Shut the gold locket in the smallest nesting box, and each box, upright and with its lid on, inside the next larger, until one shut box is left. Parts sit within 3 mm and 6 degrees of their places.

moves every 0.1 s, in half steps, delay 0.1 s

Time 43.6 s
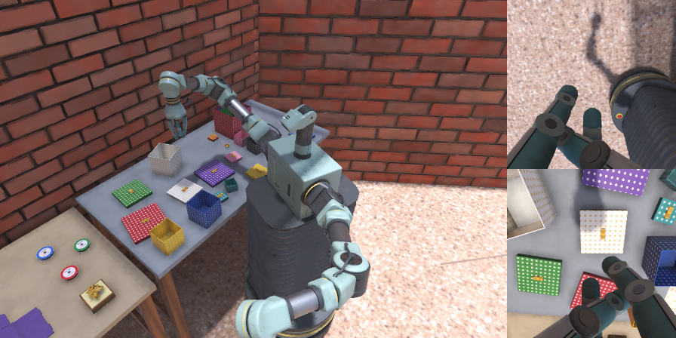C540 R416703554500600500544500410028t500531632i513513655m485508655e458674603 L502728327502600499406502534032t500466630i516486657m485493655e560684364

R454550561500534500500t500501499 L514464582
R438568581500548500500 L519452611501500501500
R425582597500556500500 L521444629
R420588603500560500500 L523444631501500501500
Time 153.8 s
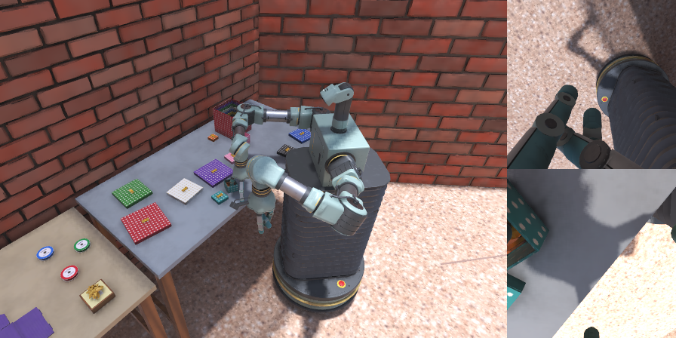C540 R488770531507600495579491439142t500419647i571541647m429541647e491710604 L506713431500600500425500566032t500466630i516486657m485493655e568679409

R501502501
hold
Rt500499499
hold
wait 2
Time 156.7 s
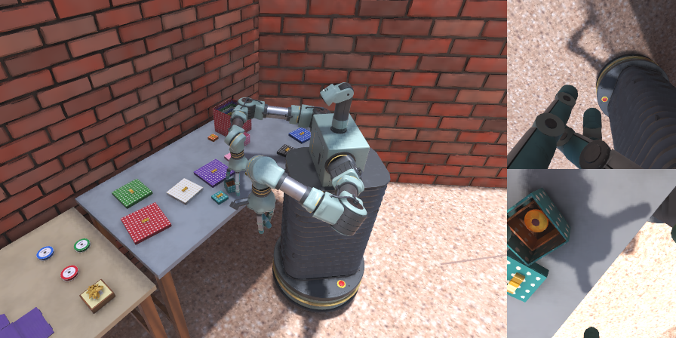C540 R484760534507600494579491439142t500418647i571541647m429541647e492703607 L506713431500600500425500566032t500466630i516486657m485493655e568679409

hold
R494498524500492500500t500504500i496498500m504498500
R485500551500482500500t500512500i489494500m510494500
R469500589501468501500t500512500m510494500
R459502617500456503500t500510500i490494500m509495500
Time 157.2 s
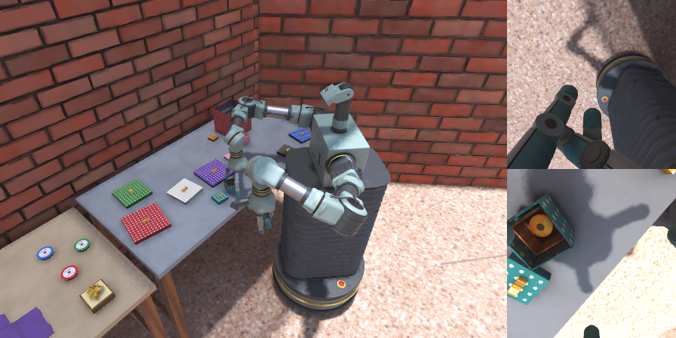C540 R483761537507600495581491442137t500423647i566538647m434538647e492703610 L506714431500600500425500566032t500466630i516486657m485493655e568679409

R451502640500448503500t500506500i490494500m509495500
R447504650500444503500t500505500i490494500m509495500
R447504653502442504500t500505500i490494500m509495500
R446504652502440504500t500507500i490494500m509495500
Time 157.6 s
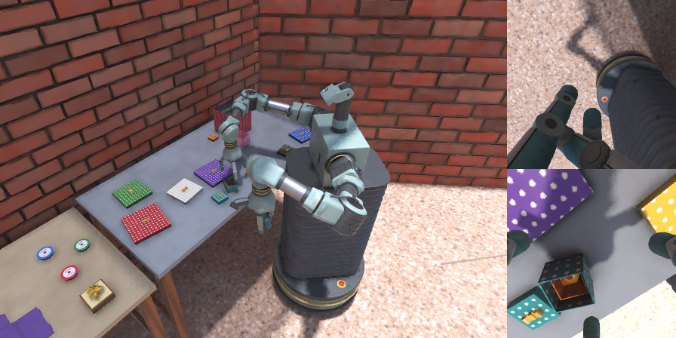C540 R475761559507600497594492467110t500434647i553530647m446532647e496700626 L506713431500600500425500566032t500466630i516486657m485493655e568679409

R447504653502440504500t500508500i490494500m509494500
R446504655500442503500t500508499i490494498m509494499
R446504655500442503500t500508500i490494494m510494498
R446504655500442503500t500508500i490494490m510494494
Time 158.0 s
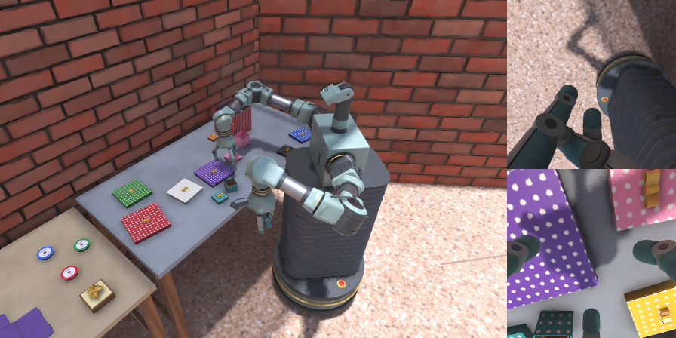C540 R465763585506600499600494501087t500443647i541523646m456525647e503698642 L506713431500600500425500566032t500466630i516486657m485493655e568679409

R447504653500440506500t500509500i489494488m510494490
R447504653500440506500t500510497i490494491m511494488
R447504653499440504500t500512492i495497496m510495492
R446504652499442504500t500512489i497499499m505497496
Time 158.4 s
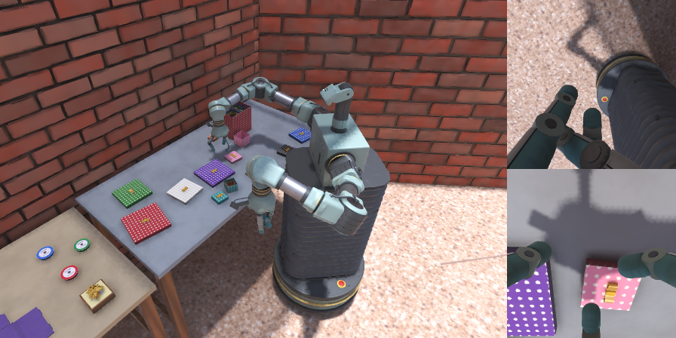C540 R455764611503600500594497535058t500454646i527515634m470517637e510698652 L506713431500600500425500566032t500466630i516486657m485493655e568679409

R446504649499442504500t500512489i497499500
R450504642499446504500t500510493m503498499
R457502625500452503500t500506498i499499499m501499499
R467500603500460503500t500499503i494496497m508496497
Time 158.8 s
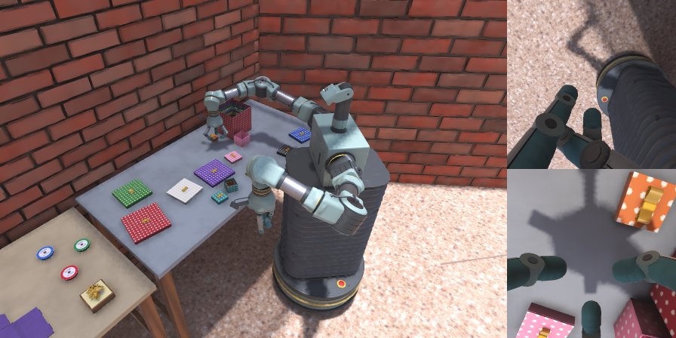C540 R446765637502600500577499564041t500470634i523514633m475514633e513699656 L506713431500600500425500566032t500466630i516486657m485493655e568679409

R476500573500470503500t500494503i500499500m501499500
R485500549500478503500t500500498
R492498526t500505497m498501501
Rt500512494i493496496m507496496
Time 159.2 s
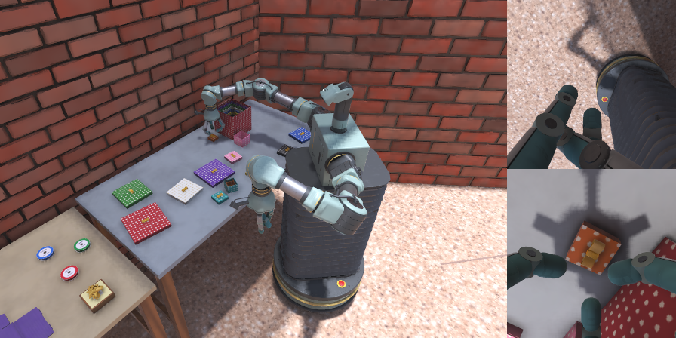C540 R440766651501600499563500578038t500468635i522512632m479512632e511701654 L506713431500600500425500566032t500466630i516486657m485493655e568679409

R502496504t500503499i500501500m500501500
hold
R503498500
Ri502501501m498501501
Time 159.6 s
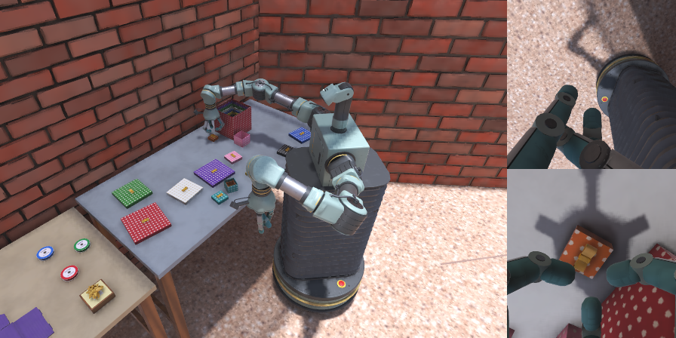C540 R440765653500600500561500579032t500475632i520512632m480512632e510701653 L506713431500600500425500566032t500466630i516486657m485493655e568679409

hold
hold
R503498497
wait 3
R503514500
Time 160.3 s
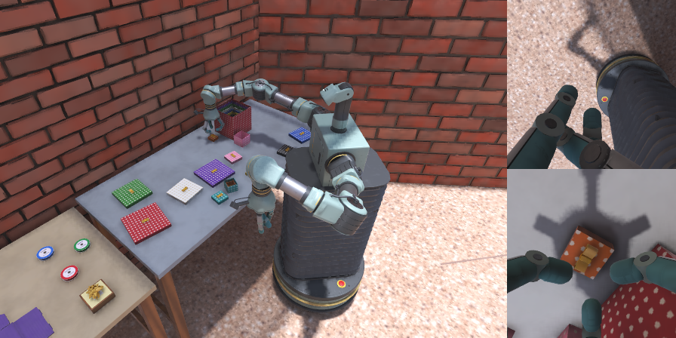C540 R440766653500600500561500579035t500474632i522513633m478513632e510701653 L506713431500600500425500566032t500466630i516486657m485493655e568679409

R504530498
R506542500
R506546500
R503536500
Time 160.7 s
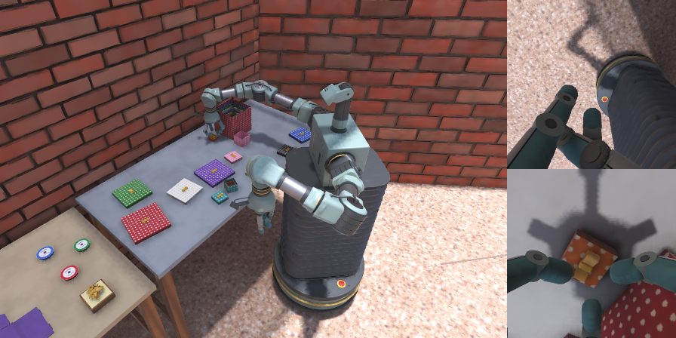C540 R440771653500600500561500579035t500474632i522513633m478513632e510703654 L506713431500600500425500566032t500466630i516486657m485493655e568679409

R503526500
R503512500
hold
R503500500
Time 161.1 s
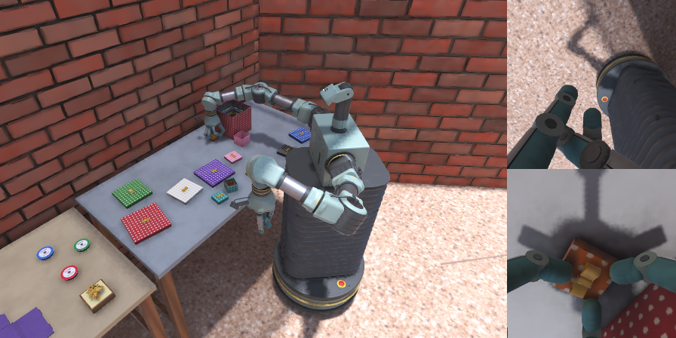C540 R440775652500600500561500579035t500474632i522513632m478513632e510706654 L506713431500600500425500566032t500466630i516486657m485493655e568679409

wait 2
Rt500505500i497498500m503498500
R503500500t500506500i496498500m504498500
R503502500m504498500
Rt500503500i496498500m504498500
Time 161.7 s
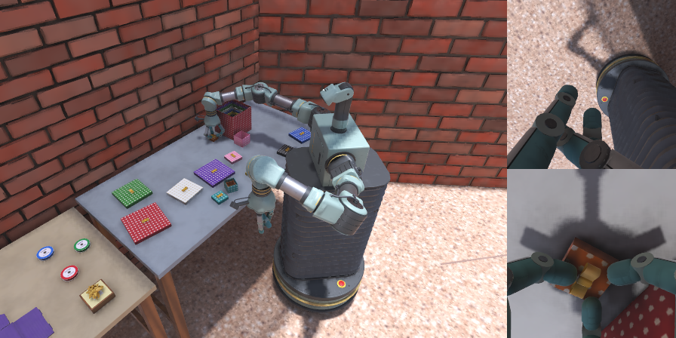C540 R440776652500600500561500579028t500479632i520511632m481511632e510706654 L506713431500600500425500566032t500466630i516486657m485493655e568679409

R503504500t500502500i496498500m504498500
Rt500502501i496498501m504498501
Rt500503501i496498501m504498501
Rt500503501i496498501m503497501
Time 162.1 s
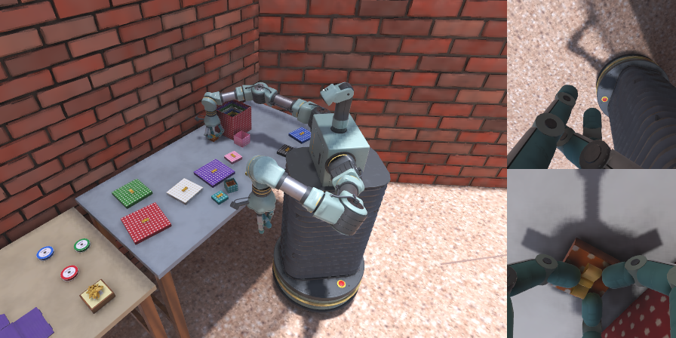C540 R440776652500600500561500579020t500481632i515509632m485509632e510706654 L506713431500600500425500566032t500466630i516486657m485493655e568679409

Rt500498500i496497500m504497500
Ri496497500m502498500
R503504503i496497500m499500500
Ri496497500
